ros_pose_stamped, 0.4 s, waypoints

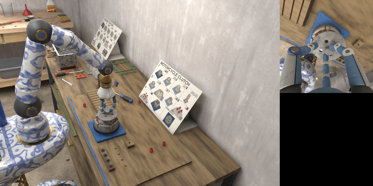R 421 -54 151, 1 -1 -100, -8 -100 1, 33, tips 0 -34 147, 18 8 149, -19 9 150. Base. Camera -36 -923 919, 51 66 -56, 82 -57 7
pose: {position: {x: 0.4211, y: -0.0542, z: 0.1510}, orientation: {x: 0.999, y: -0.039, z: 0.003, w: 0.006}}
gripper: {position: 0.0334}
thumb: {thumb_x: 0.0000, thumb_y: -0.0338, thumb_z: 0.1467}
index: {index_x: 0.0178, index_y: 0.0079, index_z: 0.1493}
middle: {middle_x: -0.0189, middle_y: 0.0087, middle_z: 0.1502}
base: {forward: 0.0000, left: 0.0000, turn_left: 0.000}

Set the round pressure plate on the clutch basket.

pose: {position: {x: 0.4149, y: -0.0500, z: 0.1475}, orientation: {x: 0.999, y: -0.044, z: 0.000, w: 0.005}}
gripper: {position: 0.0189}
thumb: {thumb_x: 0.0000, thumb_y: -0.0344, thumb_z: 0.1467}
index: {index_x: 0.0105, index_y: 0.0064, index_z: 0.1469}
middle: {middle_x: -0.0105, middle_y: 0.0061, middle_z: 0.1471}
base: {forward: 0.0008, left: -0.0002, turn_left: 0.000}
